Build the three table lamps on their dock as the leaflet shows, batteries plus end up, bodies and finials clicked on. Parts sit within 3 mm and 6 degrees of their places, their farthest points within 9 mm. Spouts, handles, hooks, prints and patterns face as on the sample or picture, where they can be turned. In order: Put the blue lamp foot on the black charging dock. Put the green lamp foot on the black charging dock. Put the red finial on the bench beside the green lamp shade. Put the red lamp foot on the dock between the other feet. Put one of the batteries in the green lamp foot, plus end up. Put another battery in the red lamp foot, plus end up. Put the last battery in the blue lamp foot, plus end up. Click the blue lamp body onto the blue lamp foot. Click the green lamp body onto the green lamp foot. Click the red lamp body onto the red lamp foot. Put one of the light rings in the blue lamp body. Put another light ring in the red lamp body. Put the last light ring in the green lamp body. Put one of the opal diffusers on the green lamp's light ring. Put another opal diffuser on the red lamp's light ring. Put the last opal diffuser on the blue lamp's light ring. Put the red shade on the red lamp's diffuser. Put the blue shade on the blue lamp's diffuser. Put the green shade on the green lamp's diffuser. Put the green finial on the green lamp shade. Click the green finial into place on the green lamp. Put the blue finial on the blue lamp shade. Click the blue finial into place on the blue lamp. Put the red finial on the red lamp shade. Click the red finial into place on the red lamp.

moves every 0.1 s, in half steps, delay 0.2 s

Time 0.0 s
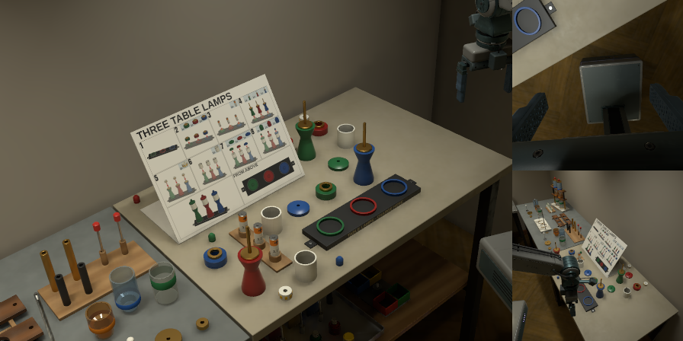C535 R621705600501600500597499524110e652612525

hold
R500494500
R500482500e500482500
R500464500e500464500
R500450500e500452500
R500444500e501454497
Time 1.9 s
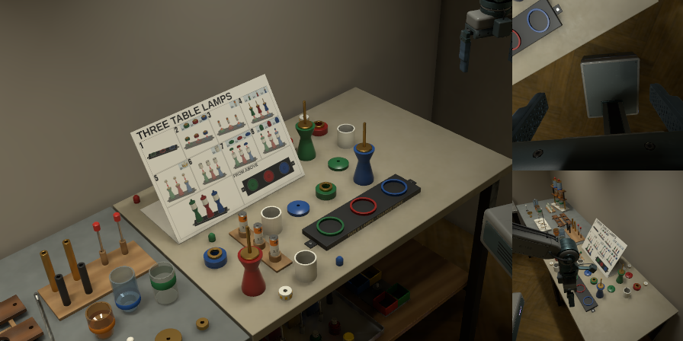C535 R621685600501600500597499524110e652592525

B500500526
B500500535
B500500544
R497500499 B500500550
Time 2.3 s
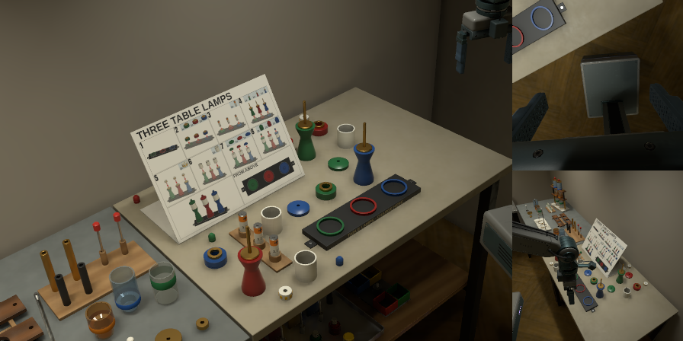C535 R616685598501600500596499528110e650592524

B500500557
B500500564
B500500571
B500500576
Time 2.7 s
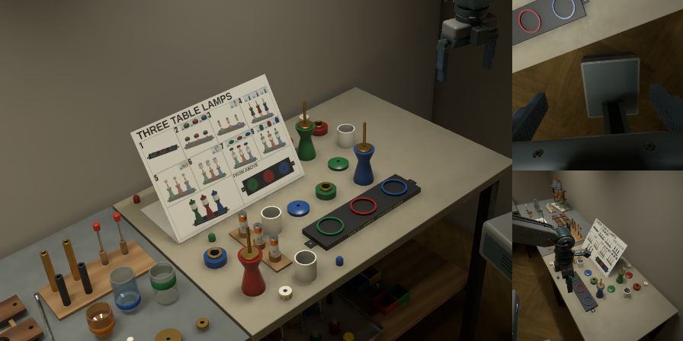C535 R602685590501600500591499542110e646592522

B500500580
B500500584
B500500587
B500500589
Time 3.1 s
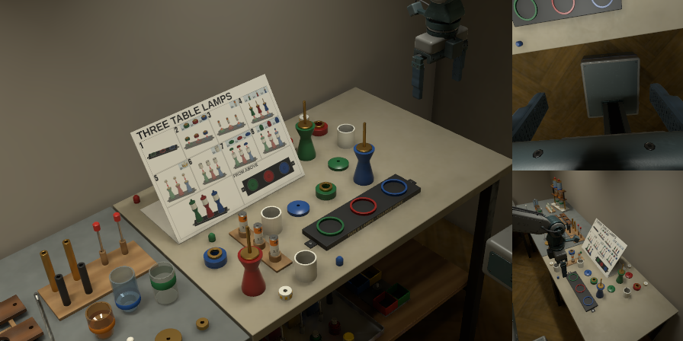C535 R583685574501600500580499560110e640592517

B500500590
B500500590
B500500588
B500500586
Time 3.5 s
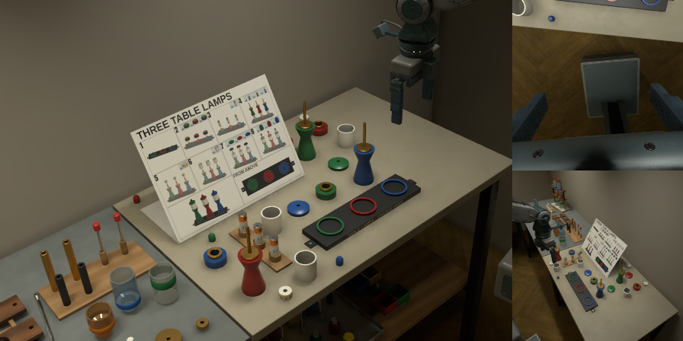C535 R566685552500600501562499578110e635592510

B500500583
B500500580
B500500575
B500500569
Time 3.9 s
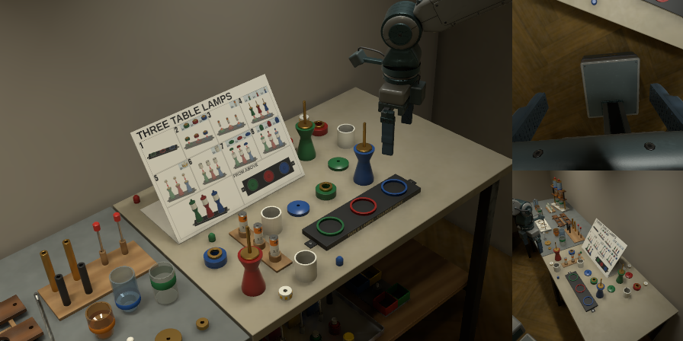C535 R555685527500600501542499591110e632592503

B500500562
B500500555
B500500548
B500500540
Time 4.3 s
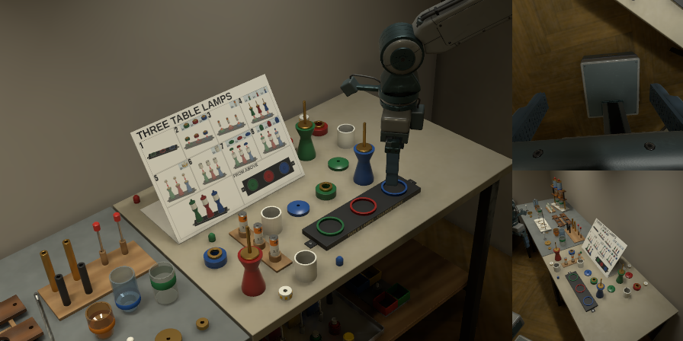C535 R551685505500600501524499597110e631592498

B500500531
R501500502 B500500522
B500500513
R499498504 B501500505
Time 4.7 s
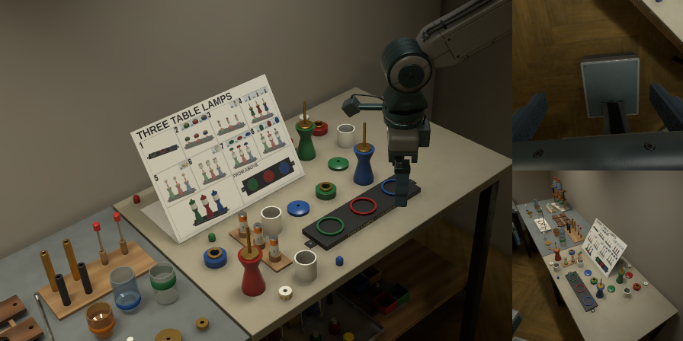C535 R550685493500600501513499599110e631592494

R499498503 B508500500
B519500499
B532500499
R496504499 B543500499
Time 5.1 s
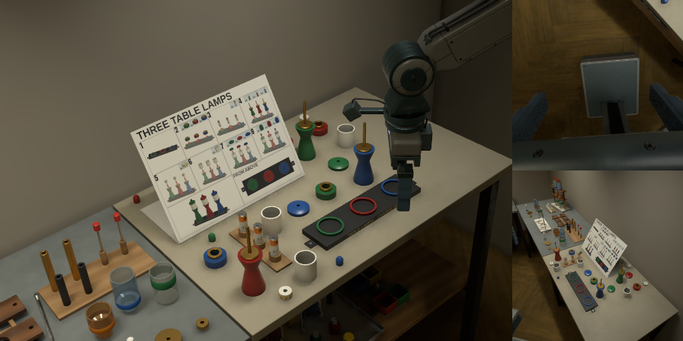C535 R549685492500600501512499599110e628592495

B553500499
B561500499
B566500499
B569500499
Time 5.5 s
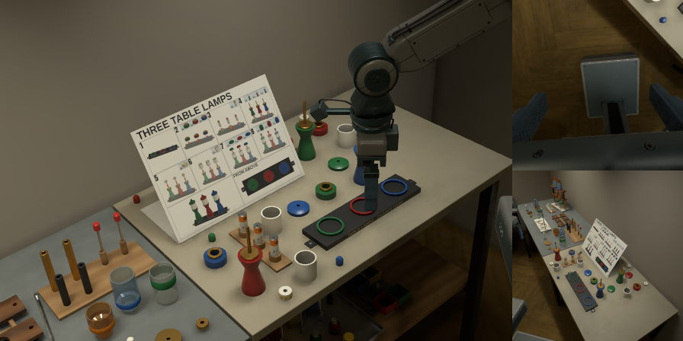C535 R531685494500600501512499599110e608592497

B570500499
B569500499
B565500499
B559500499
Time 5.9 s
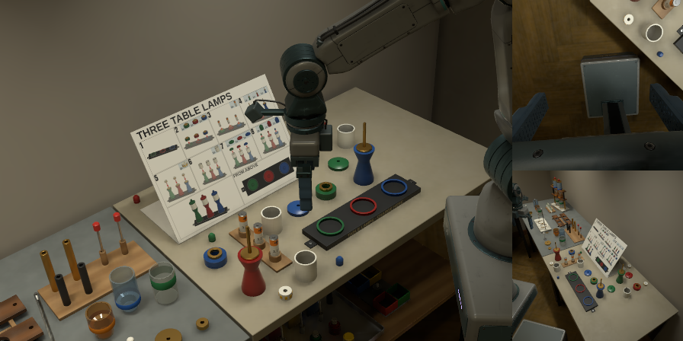C535 R502685498500600501512499599110e580592500

B550500500
B540500500
B528500500
B516500500
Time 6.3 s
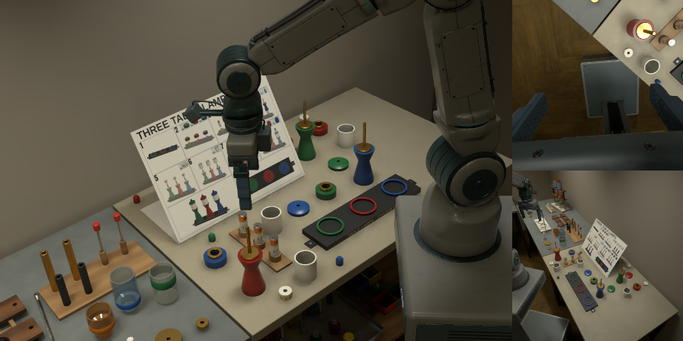C535 R479685501500600501512499599110e559592503

B506500498
B500500491
B499500479
R499500503 B500500465
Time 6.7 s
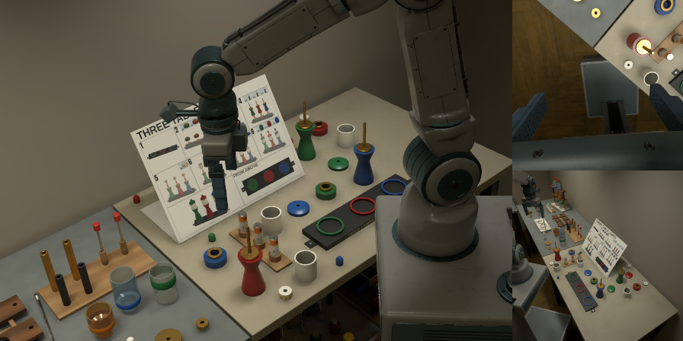C535 R473685502500600501513499599110e555592504

B501500453
R499500503 B500500443
B500500435
R503498501 B500500428
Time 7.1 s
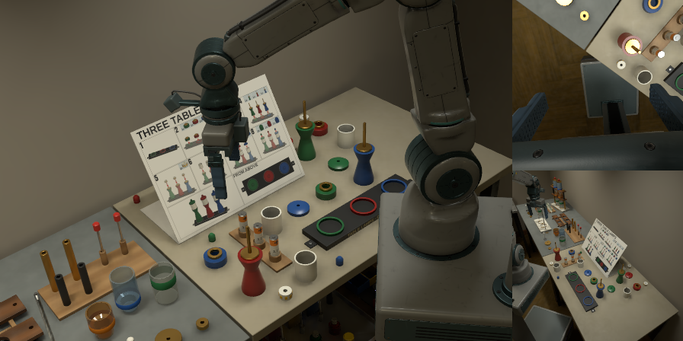C535 R474685514500600501523499597110e555592508

R501500502 B500500422
B500500418
B500500415
B500500415
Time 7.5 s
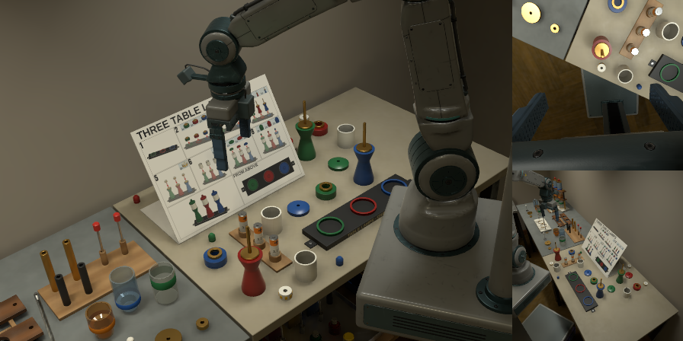C535 R478685536500600501542499591110e557592514

B500500416
B500500420
B500500425
B500500433
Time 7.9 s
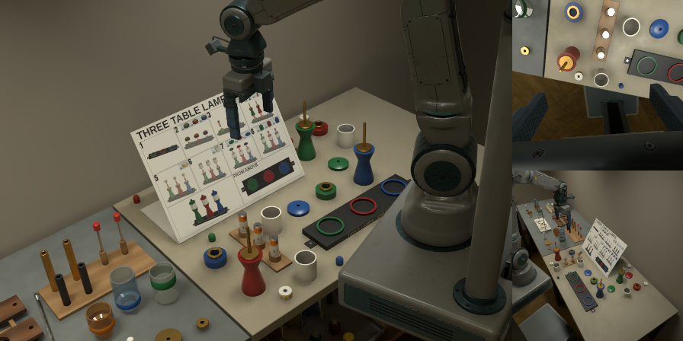C535 R489685561500600501562499578110e560592521

B500500442
B500500452
B500500462
R499500498 B500500474
